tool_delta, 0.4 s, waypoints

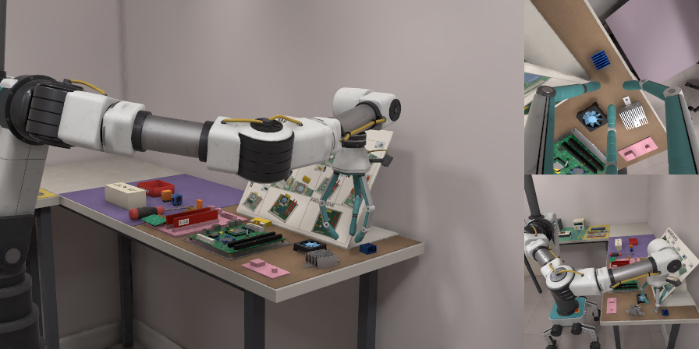R 196 459 1486, -1 100 0, -40 -1 -91, 44, tips 0 -28 199, 25 14 199, -25 14 199. Base. Camera 510, 0 21 98, 100 0 0

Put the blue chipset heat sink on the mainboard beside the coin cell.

R534453508500501508501t500500500i500500500m500500500 B500500500
